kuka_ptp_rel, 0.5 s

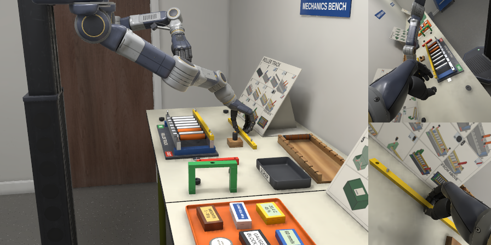R joints -5 59 -82 45 29 -51 60, 620 58 18, 0 0 -100, 99 12 0, 13, tips 15 33 125, 21 62 125, 4 60 126, -12 63 122, -27 65 109. L joints 79 83 -83 94 118 -85 -70, 401 301 249, 0 0 -100, -9 100 0, 26, tips 15 -26 125, 21 -67 126, 4 -67 125, -13 -68 122, -27 -69 109. Torso joints 656. Base. Camera 169 -1487 511, 14 95 -28, 99 -15 -2

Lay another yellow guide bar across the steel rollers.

R: PTP_REL {A1 -0.24, A2 0.04, A3 0.05, A4 -0.42, A5 0.12, A6 0.20, A7 -0.09}
R: GRIP(0.0)
R: SET_thumb({thumb_x 2.0, thumb_y 16.3, thumb_z -6.3})
R: SET_index({index_x -0.9, index_y -7.1, index_z -2.4})
R: SET_middle({middle_x 0.9, middle_y -4.3, middle_z -2.0})
R: SET_ring({ring_x 0.0, ring_y -6.8, ring_z 0.1})
R: SET_little({little_x 0.2, little_y -6.7, little_z -0.1})
L: PTP_REL {A1 -0.02, A2 0.00, A3 0.00, A4 -0.05, A5 0.00, A6 -0.01, A7 -0.02}
